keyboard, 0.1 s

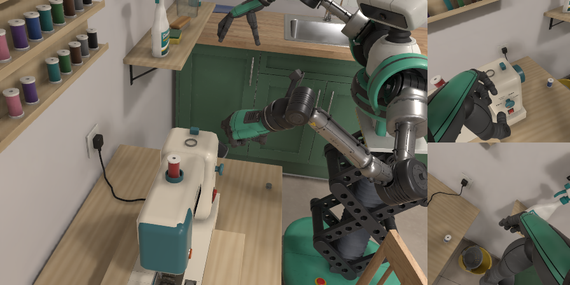R 108 437 1252, 0 100 0, -99 0 15, 96, tips 15 -12 123, 21 106 124, 4 106 125, -13 107 122, -28 104 102. L 107 543 839, 4 91 42, 97 7 -23, 21, tips 16 -21 106, 17 -71 107, 6 -44 74, -10 -40 66, -21 -39 59. Camera 1644, 3 55 83, 100 -6 0

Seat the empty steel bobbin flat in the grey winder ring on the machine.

L> d10 f17 w15 k1 e3 x1 thumb 0 -1 0 index 0 -2 0
